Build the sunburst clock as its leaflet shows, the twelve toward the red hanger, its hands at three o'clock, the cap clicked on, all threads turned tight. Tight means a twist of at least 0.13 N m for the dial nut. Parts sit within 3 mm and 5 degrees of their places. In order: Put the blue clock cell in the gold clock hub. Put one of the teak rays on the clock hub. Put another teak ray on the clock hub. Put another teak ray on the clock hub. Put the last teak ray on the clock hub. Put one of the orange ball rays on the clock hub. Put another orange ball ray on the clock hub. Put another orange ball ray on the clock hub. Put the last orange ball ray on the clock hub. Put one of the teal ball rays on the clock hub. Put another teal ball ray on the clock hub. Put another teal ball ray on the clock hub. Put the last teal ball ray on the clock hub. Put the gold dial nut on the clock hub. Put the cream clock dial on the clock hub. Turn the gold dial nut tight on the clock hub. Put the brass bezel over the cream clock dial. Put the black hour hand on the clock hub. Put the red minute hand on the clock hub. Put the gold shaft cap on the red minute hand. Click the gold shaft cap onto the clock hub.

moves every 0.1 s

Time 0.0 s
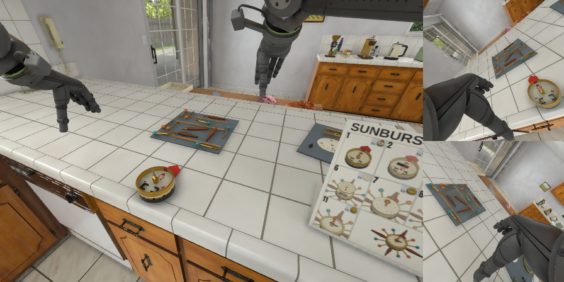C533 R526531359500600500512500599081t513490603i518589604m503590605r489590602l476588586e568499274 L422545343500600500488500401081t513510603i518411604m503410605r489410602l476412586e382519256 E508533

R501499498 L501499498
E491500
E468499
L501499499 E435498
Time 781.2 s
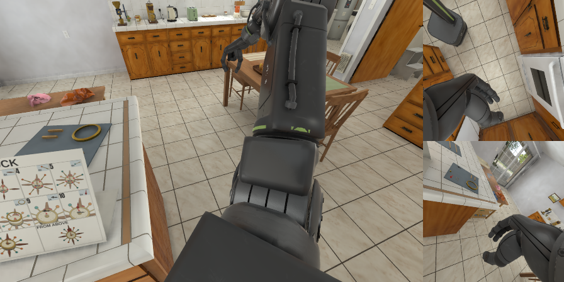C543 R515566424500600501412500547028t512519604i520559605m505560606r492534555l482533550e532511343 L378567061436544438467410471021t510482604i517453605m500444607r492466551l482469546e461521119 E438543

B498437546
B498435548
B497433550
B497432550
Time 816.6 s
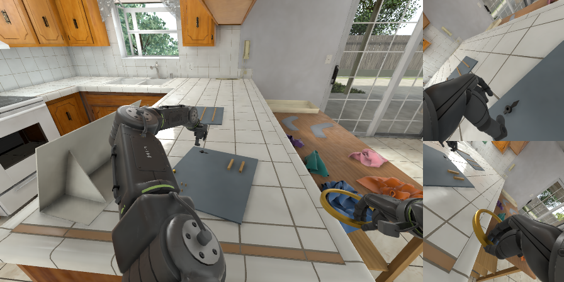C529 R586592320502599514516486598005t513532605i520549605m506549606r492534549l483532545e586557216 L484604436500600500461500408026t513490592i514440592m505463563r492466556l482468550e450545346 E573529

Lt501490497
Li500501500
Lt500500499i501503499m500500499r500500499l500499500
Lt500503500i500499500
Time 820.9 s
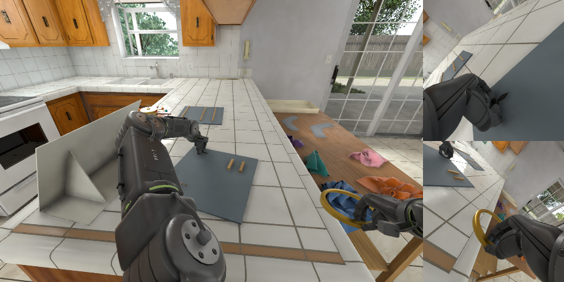C529 R586592320502599514516486598005t513532605i520549605m506549606r492534549l483532545e586557216 L484618436500600500464500407006t515475590i515449591m505464561r491466555l482467550e452549348 E573529

Lm500500497l500500498
Lm500500497r500500498l500500498
Lt500497499r500500498
Li501503499m500500498r500500498l500500498
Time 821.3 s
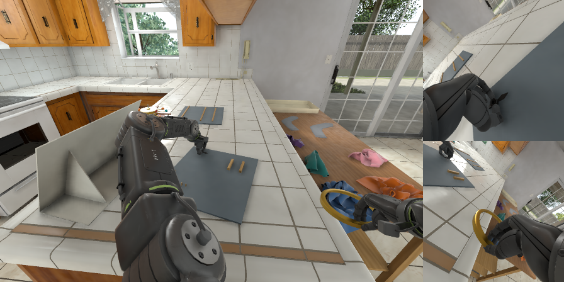C529 R586592320502599514516486598005t513532605i520549605m506549606r492534549l483532545e586557216 L484618436500600500464500407005t514474590i515450591m505464557r492466552l482467547e452549348 E573529

hold
Li501504499m500499499r500499498l501501499
Lr500499499
Lt501497499
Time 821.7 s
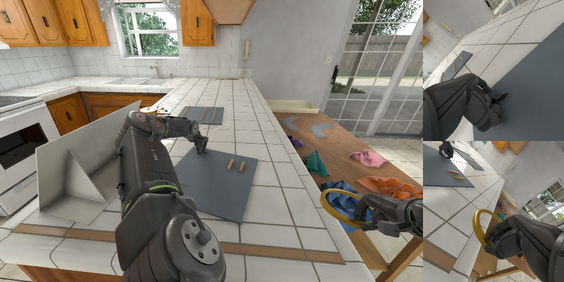C529 R586592320502599514516486598005t513532605i520549605m506549606r492534549l483532545e586557216 L484618436500600500464500407005t514474590i516450592m505463556r492466550l482467545e452549348 E573529

hold
hold
hold
hold
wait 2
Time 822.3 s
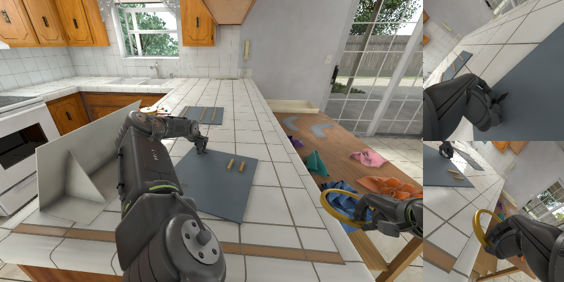C529 R586592320502599514516486598005t513532605i520549605m506549606r492534549l483532545e586557216 L484618436500600500464500407005t515474590i516450592m505463556r492466550l483468545e452549348 E573529

hold
L500489498
L500479498
L499470498
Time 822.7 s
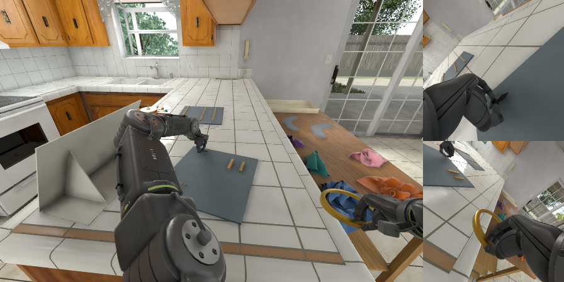C529 R586592320502599514516486598005t513532605i520549605m506549606r492534549l483532545e586557216 L484614436500600500464500407005t515474590i516450592m505463556r492466550l483468545e452548347 E573529

L499469498
L499477498
hold
hold
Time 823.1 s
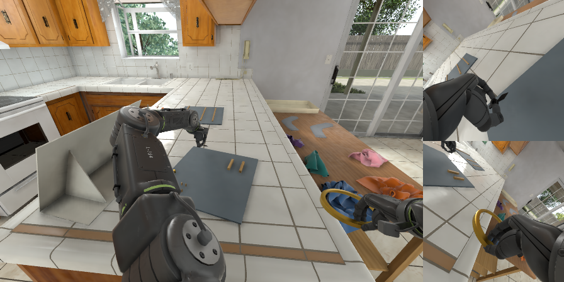C529 R586592320502599514516486598005t513532605i520549605m506549606r492534549l483532545e586557216 L484608436500600500464500407005t515474590i516450592m505463556r492466550l483468545e450545346 E573529

hold
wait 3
R494493489 L505490489501503500500
R489486479 L511480478500507500500
R482476465 L519467464500511500500
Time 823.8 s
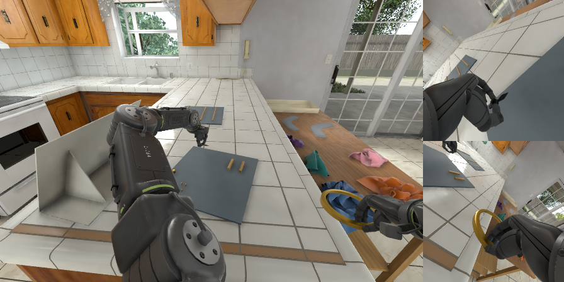C529 R585591318503599514516486598005t513532605i520549605m506549606r492534549l483532545e588556213 L485605434500600500461500408005t515474590i516450592m505463556r492466550l483468545e449543344 E573529

R476469454 L524457453500514500500
R473465448 L528451447500516500500
R471463445 L530449445500517499500
R471464446e507476461 L530449445499518499500
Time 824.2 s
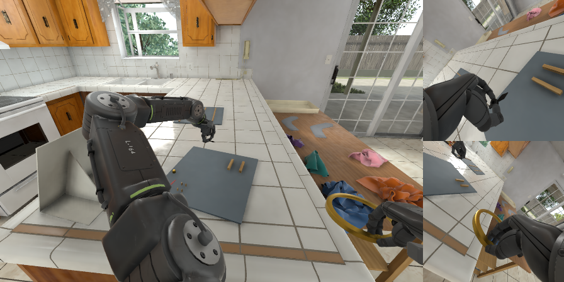C529 R577580303503599515516485598005t513532605i520549605m506549606r492534549l483532545e592551202 L494591419500600501447501415005t515474590i516450592m505463556r492466550l483468545e442534337 E573529

R472465448 L530449445499518499500
R476471456 L530449444499518500500
R481477465 L530448443499518500500e491485482
R488486478 L530448443499518500500e494486485
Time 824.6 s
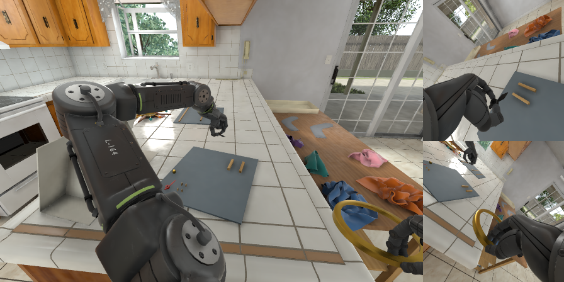C529 R570571289503599514516485598005t513532605i520549605m506549606r492534549l483532545e594544190 L504575402500600501431501427005t515474590i516450592m505463556r492466550l483468545e437528330 E573529

R494492488 L530449444499518500500e496488488
L530449444499518500500e498490491
L530449444499518499500e501492495
L530449444499518499500e504491497
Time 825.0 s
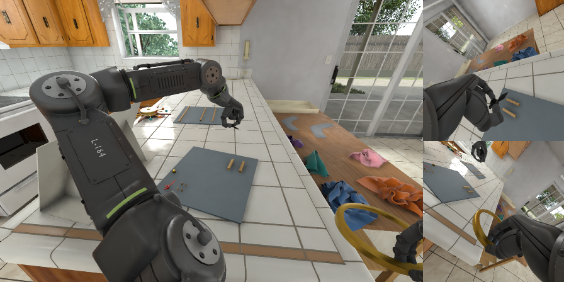C529 R568569286502599514516486598005t513532605i520549605m506549606r492534549l483532545e593543189 L514558385500600501419500442005t515474590i516450592m505463556r492466550l483468545e436523326 E573529

L530449444499518499500
L530449444499518500500
L529451446499517500500
L524458453499515500500
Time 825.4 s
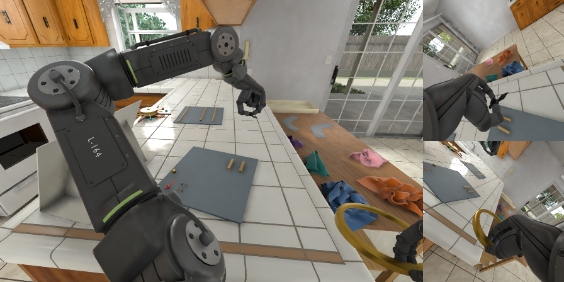C529 R568569286502599514516486598005t513532605i520549605m506549606r492534549l483532545e593543189 L525542367500600501409500459005t515474590i516450592m505463556r492466550l483468545e439520326 E573529

L519467463499512499500
L511479476499508499500e508493501
hold
hold
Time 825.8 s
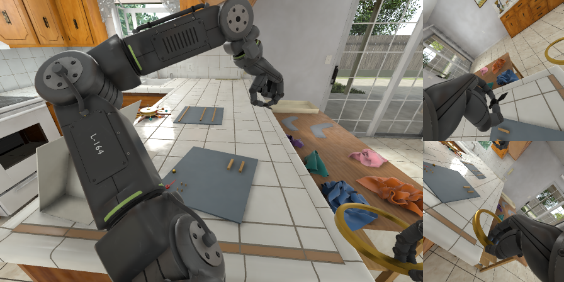C529 R568569286502599514516486598005t513532605i520549605m506549606r492534549l483532545e593543189 L530534358500600501405500469005t515474590i516450592m505463556r492466550l483468545e442517327 E573529

hold
hold
hold
hold
B499500500
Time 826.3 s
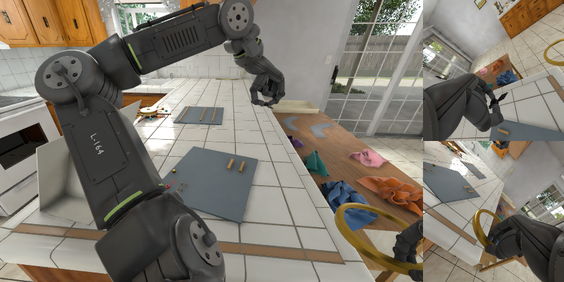C529 R568569286502599514516486598005t513532605i520549605m506549606r492534549l483532545e593543189 L530534358500600500405500469005t515474590i516450592m505463556r492466550l483468545e443517327 E573529

B495501499
B490503498
B484505497
B479506496
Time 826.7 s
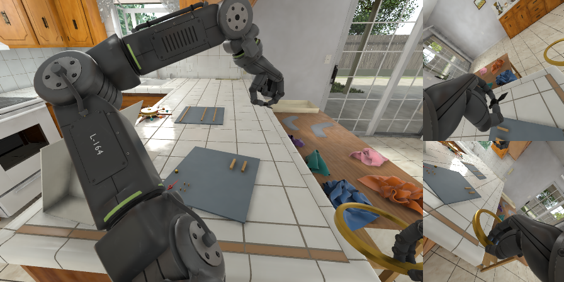C529 R567569286502599514516486598005t513532605i520549605m506549606r492534549l483532545e592543189 L529534358500600500405500469005t515474590i516450592m505463556r492466550l483468545e441517327 E573529

B474508495
B469509494
B464510493
B459512492
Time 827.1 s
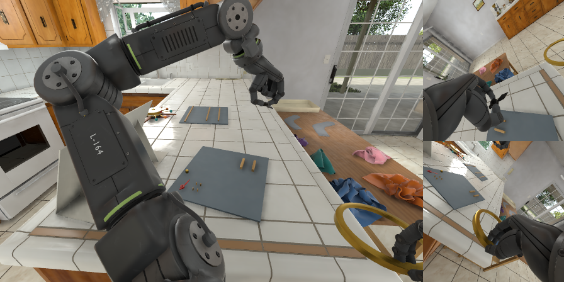C529 R568569286502599514516486598005t513532605i520549605m506549606r492534549l483532545e595543189 L529534358500600500405500469005t515474590i516450592m505463556r492466550l483468545e444517327 E573529

B455513491
B451514490
B447515490
B444517489
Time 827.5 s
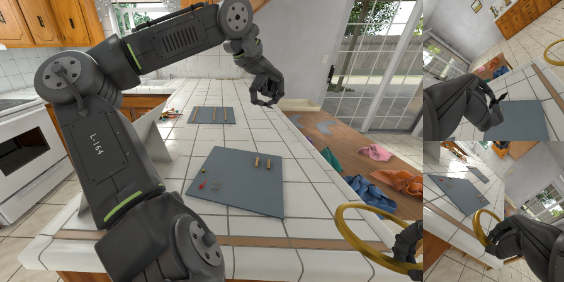C529 R568569286502599514516486598005t513532605i520549605m506549606r492534549l483532545e596543190 L530534358500600500405500469005t515474590i516450592m505463556r492466550l483468545e445517327 E573529

B441518489
B438519488
B435519487
B433519487
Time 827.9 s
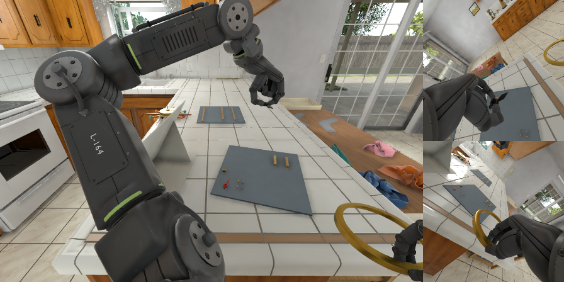C529 R568569286502599514516486598005t513532605i520549605m506549606r492534549l483532545e597543190 L530534358500600500405500469005t515474590i516450592m505463556r492466550l483468545e445517327 E573529

B432520487
B430521486
B429521486
B429521486
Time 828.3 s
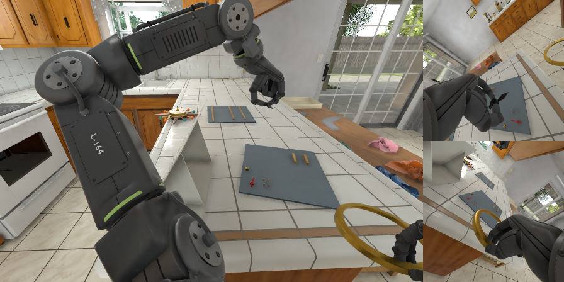C529 R568569286502599514516486598005t513532605i520549605m506549606r492534549l483532545e597543190 L530534358500600500405500469005t515474590i516450592m505463556r492466550l483468545e446517327 E573529

B429521486
B430521486
B431521487
B431520487
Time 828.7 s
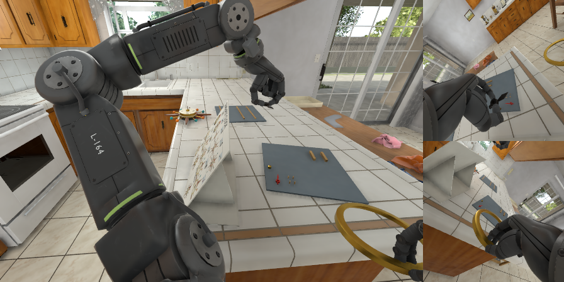C529 R568569286502599514516486598005t513532605i520549605m506549606r492534549l483532545e598543190 L530534358500600500405500469005t515474590i516450592m505463556r492466550l483468545e446517327 E573529

B433520487
B435519487
B437518488
B440518488
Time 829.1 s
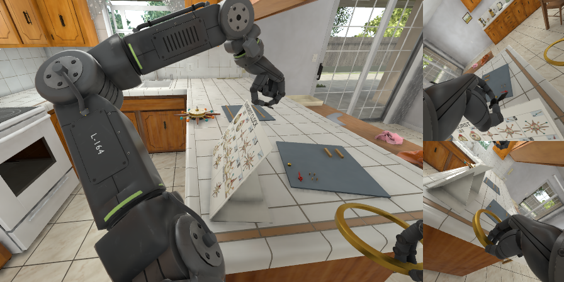C529 R568569286502599514516486598005t513532605i520549605m506549606r492534549l483532545e597543189 L530534358500600500405500469005t515474590i516450592m505463556r492466550l483468545e446517327 E573529

B444517489
B447516490
B451514491
B455513491
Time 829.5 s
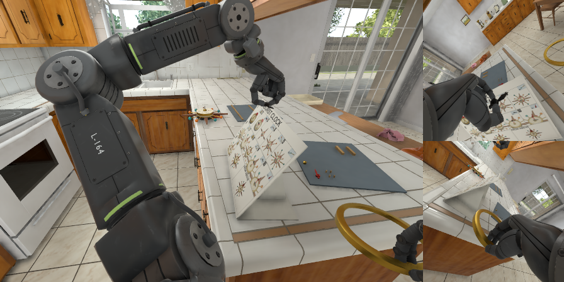C529 R568568286502599514516486598005t513532605i520549605m506549606r492534549l483532545e597543189 L530534358500600500405500469005t515474590i516450592m505463556r492466550l483468545e445517327 E573529

B459512492
B463511493
B468509494
B473507494
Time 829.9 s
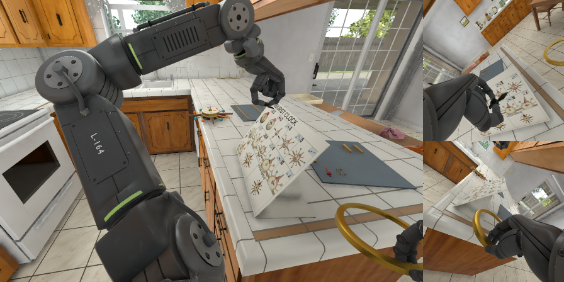C529 R568568286502599514516486598005t513532605i520549605m506549606r492534549l483532545e596543189 L530534358500600500405500469005t515474590i516450592m505463556r492466550l483468545e445517327 E573529

B479506495
B484505497
B489503498
B494502499
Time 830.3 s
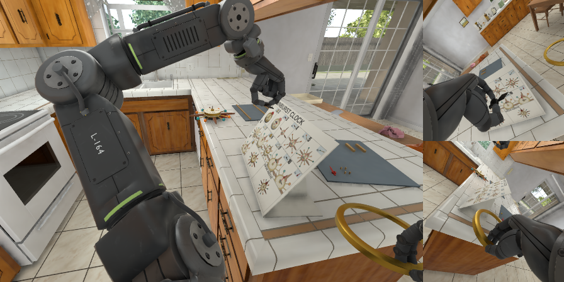C529 R568568286502599514516486598005t513532605i520549605m506549606r492534549l483532545e594543189 L530534358500600500405500469005t515474590i516450592m505463556r492466550l483468545e444517327 E573529

B498503502
B500508506
B500516512
B499524519
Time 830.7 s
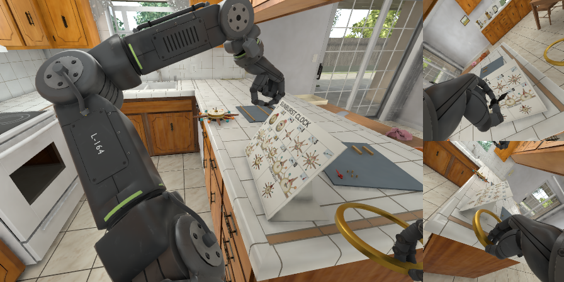C528 R568569286502599514516486598005t513532605i520549605m506549606r492534549l483532545e593543188 L530533358500600501405500469005t515474590i516450592m505463556r492466550l483468545e443517328 E573529

B498532525
B498539531
B498544535
B497549539
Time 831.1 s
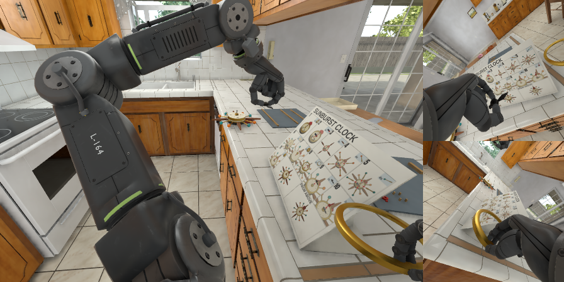C529 R568569286502599514516486598005t513532605i520549605m506549606r492534549l483532545e593543185 L530534358500600500405500469005t515474590i516450592m505463556r492466550l483468545e445517325 E573529

B496554543
B496558546
R497499500 B495560547
B495561548
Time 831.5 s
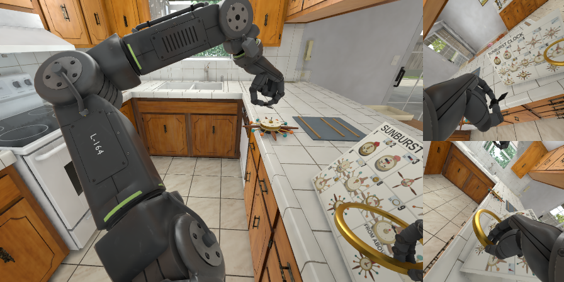C529 R568569286502599514516486598005t513532605i520549605m506549606r492534549l483532545e593543184 L530534358500600500405500469005t515474590i516450592m505463556r492466550l483468545e445517324 E573529

B495561548
B496561548
B496559546
B496555543
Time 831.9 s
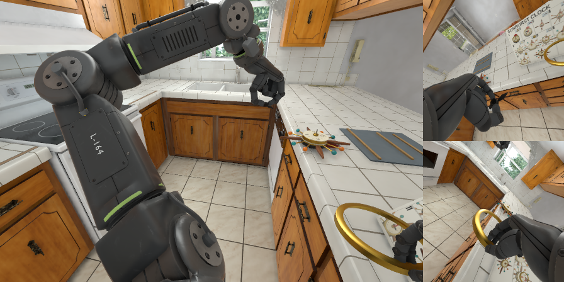C529 R568569286502599514516486598005t513532605i520549605m506549606r492534549l483532545e593543188 L530534358500600500405500469005t515474590i516450592m505463556r492466550l483468545e442517327 E573529

B496550540
B497545536
B498540532
B498533526
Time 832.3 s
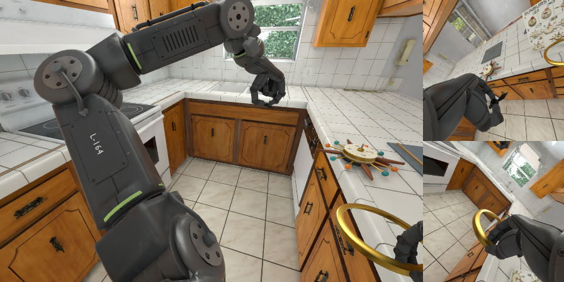C529 R568569285502599514516486598005t513532605i520549605m506549606r492534549l483532545e594543185 L530534358500600500405500469005t515474590i516450592m505463556r492466550l483468545e444517325 E573529

B499526520
B499518514
B499510508
B501504503
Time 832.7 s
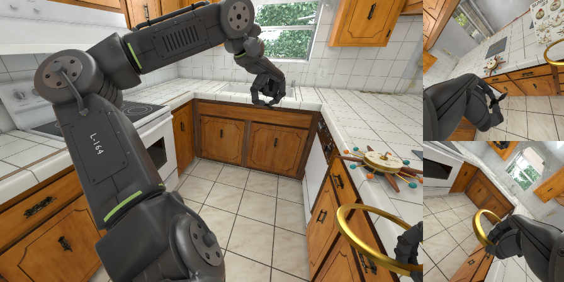C529 R568569285502599513516486598005t513532605i520549605m506549606r492534549l483532545e594543187 L530534357500600500405500469005t515474590i516450592m505463556r492466550l483468545e443516326 E573529

B506505501
B513510501
B520516502
B527522504
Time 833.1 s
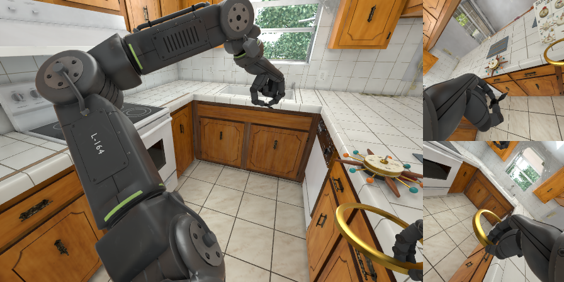C528 R568568286502599514516486598005t513532605i520549605m506549606r492534549l483532545e593543189 L530533358500600500405500469005t515474590i516450592m505463556r492466550l483468545e442517327 E573529

B534527505
B539531505
B543535506
B547538506
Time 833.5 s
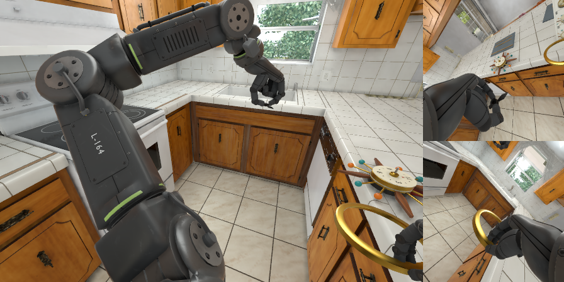C529 R568569286502599514516486598005t513532605i520549605m506549606r492534549l483532545e592543187 L530534358500600500405500469005t515474590i516450592m505463556r492466550l483468545e441517325 E573529

B551541507
B553543507
B554544507
B554544507
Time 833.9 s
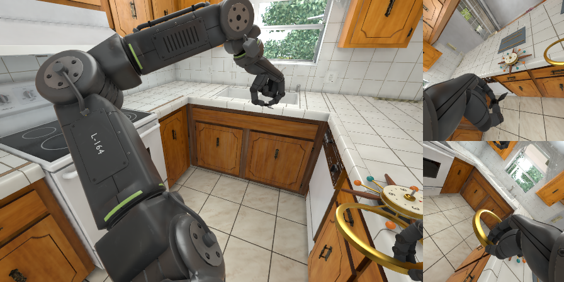C529 R568569286502599514516486598005t513532605i520549605m506549606r492534549l483532545e593543189 L530534358500600500405500469005t515474590i516450592m505463556r492466550l483468545e443517327 E573529

B553543508
B551541507
B548539506
B545536506
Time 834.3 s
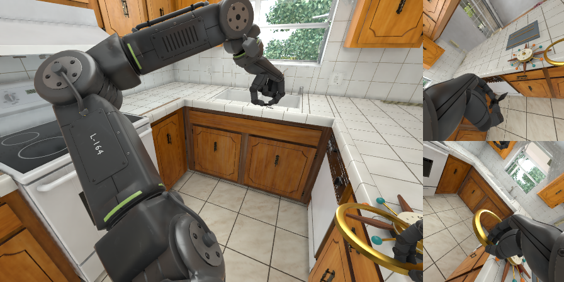C529 R568569286502599514516486598005t513532605i520549605m506549606r492534549l483532545e591543186 L530534358500600500405500469005t515474590i516450592m505463556r492466550l483468545e441517324 E573529

B540532506
B535528505
B529524504
B522518503
